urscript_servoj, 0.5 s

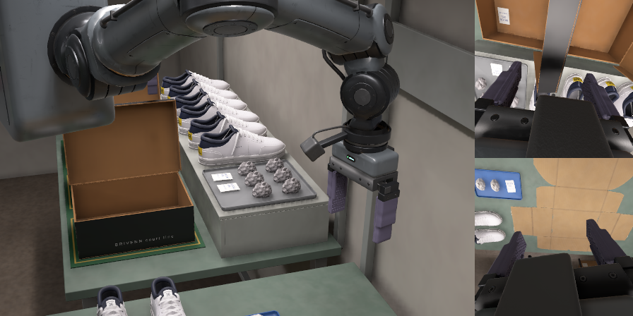R joints 2 117 -13 122 -66 17 122, 331 -489 522, 0 0 -100, 0 -100 0, 94. L joints 96 70 -110 71 -77 7 -104, 457 599 416, 0 0 -100, 26 97 0, 94. Torso joints 768. Base. Camera -258 -1105 1004, 47 78 -42, 86 -52 0
servoj([0.0322, 2.0446, -0.2347, 2.1241, -1.1514, 0.2998, 2.1244]) # right
rq_move(0) # right
servoj([1.6739, 1.2294, -1.9154, 1.2327, -1.3508, 0.1178, -1.8232]) # left
rq_move(1) # left
set_torso([0.768])
set_base([0.000, 0.000, 0.0000])

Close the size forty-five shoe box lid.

servoj([1.6034, 1.2175, -1.9209, 1.2260, -1.2742, 0.1169, -1.8090]) # left
